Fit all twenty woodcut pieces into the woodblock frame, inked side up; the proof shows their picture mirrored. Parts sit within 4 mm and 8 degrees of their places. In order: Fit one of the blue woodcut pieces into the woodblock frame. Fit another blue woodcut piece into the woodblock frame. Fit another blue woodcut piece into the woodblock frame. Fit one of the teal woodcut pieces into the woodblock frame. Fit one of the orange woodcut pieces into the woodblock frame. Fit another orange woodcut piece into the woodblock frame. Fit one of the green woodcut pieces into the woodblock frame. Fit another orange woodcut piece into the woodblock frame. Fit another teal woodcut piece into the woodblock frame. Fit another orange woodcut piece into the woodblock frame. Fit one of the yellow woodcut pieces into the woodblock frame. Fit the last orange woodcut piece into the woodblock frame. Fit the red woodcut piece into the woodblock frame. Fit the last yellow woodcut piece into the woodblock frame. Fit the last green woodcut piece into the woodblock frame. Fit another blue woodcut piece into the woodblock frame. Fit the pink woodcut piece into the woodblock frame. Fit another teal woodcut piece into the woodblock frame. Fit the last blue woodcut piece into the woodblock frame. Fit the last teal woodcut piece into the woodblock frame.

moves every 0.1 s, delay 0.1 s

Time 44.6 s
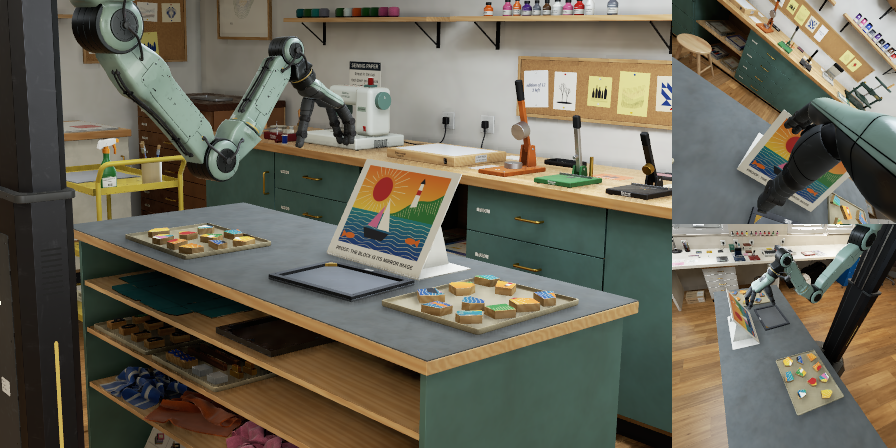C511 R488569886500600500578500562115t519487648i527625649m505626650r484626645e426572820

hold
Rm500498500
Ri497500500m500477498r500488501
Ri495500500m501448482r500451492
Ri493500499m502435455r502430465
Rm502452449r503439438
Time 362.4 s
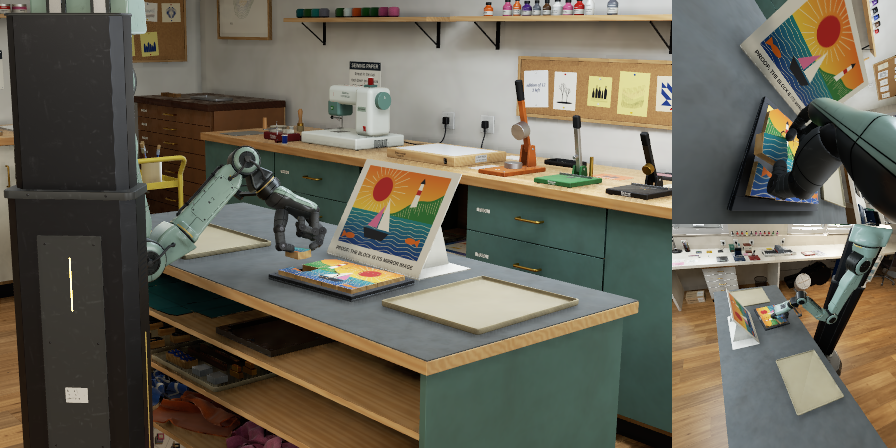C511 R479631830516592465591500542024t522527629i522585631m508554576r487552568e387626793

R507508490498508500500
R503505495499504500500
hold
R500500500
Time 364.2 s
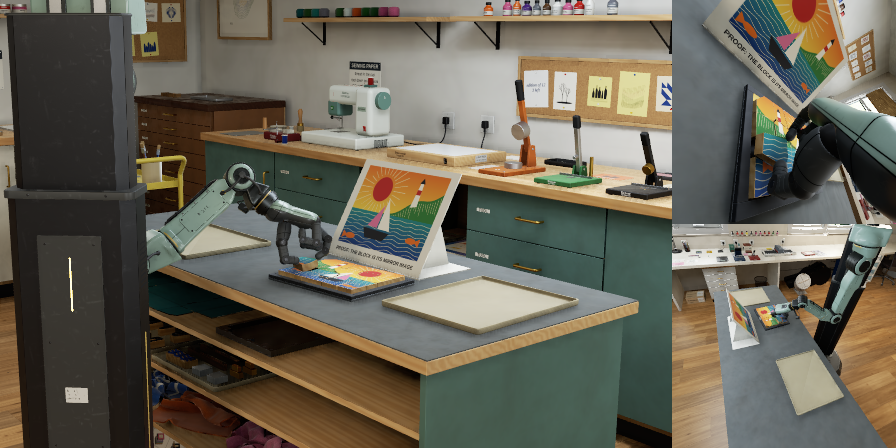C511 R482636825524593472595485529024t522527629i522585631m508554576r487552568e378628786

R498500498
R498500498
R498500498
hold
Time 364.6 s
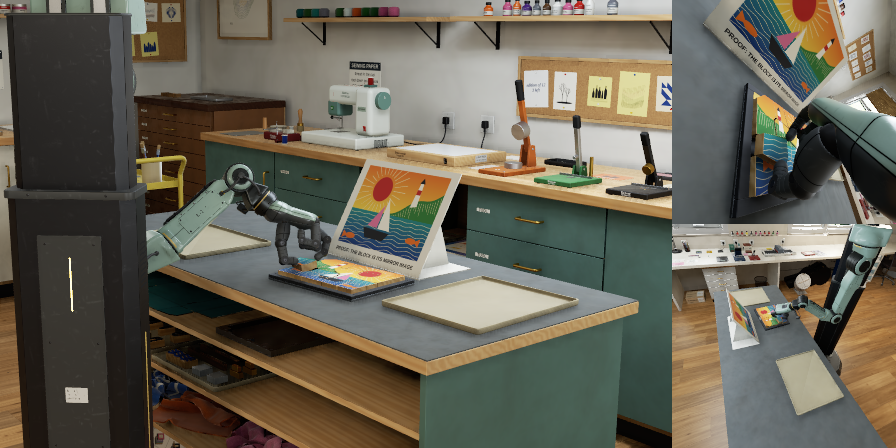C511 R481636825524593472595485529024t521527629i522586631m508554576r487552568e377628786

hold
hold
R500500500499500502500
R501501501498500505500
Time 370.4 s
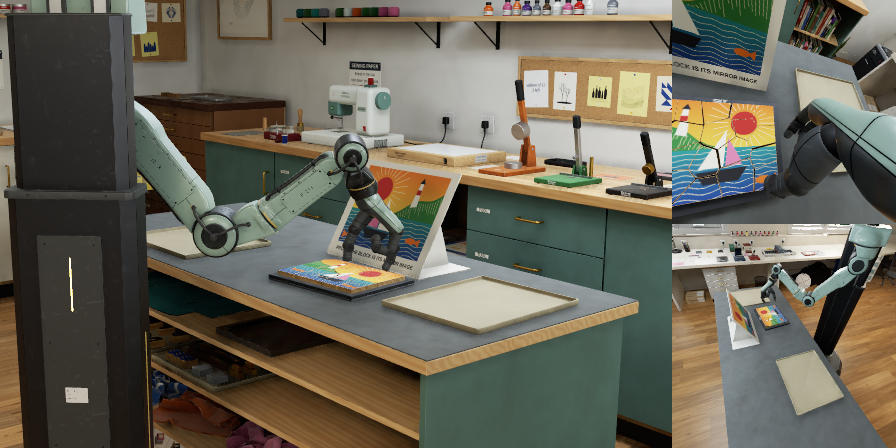C511 R518625788468594509593530523050t520509648i520603650m508552589r487549580e434607779

R521494478507503505500
R513496487504501502500
R505499495502501501500
R501500499
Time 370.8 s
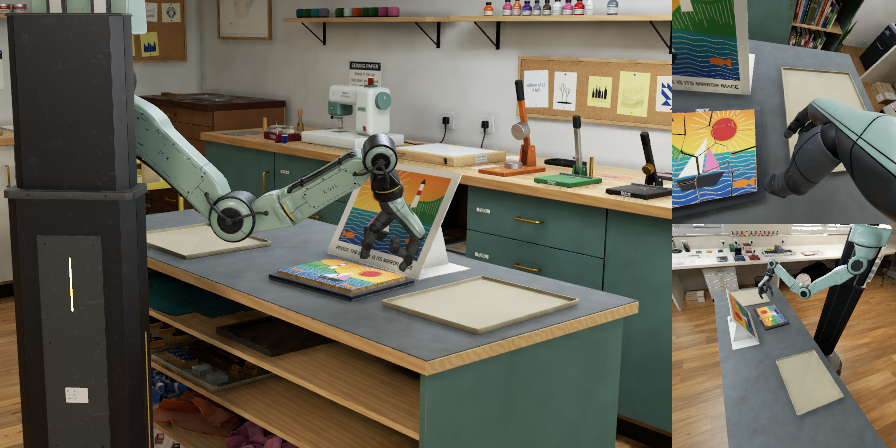C511 R526622781460590520591535523049t520509649i520603650m508552589r487549580e444597771

hold
hold
hold
hold
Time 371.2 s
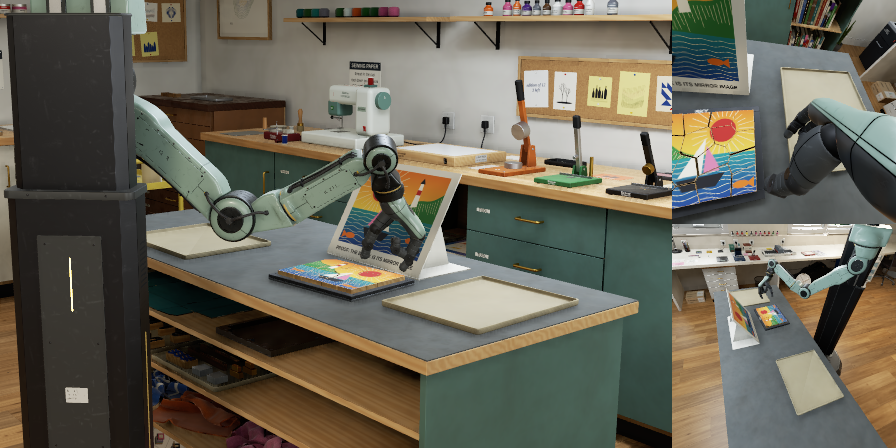C511 R526622780461590520591535523049t520509649i520603650m508552589r487549580e445597770

hold
hold
hold
hold
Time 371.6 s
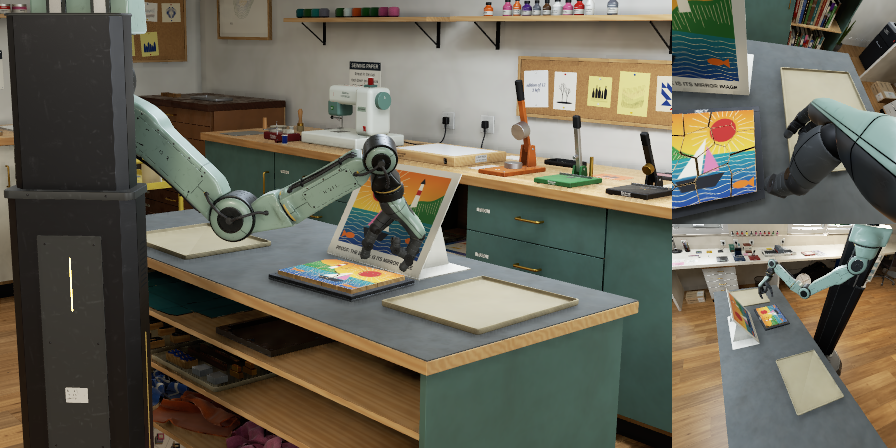C511 R526623781461590520591535523049t520509649i520603650m508552589r487549580e445597770

hold
hold
hold
hold
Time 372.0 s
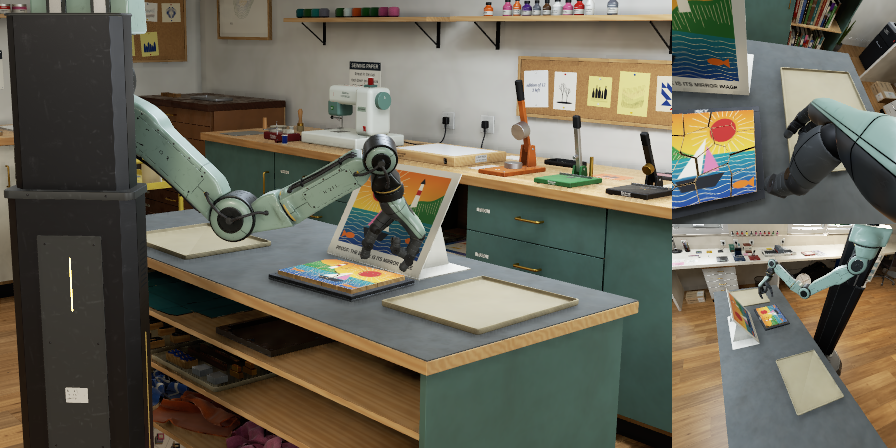C511 R526623781461590520591535523049t520509649i520603650m508552589r487549580e445597770

done
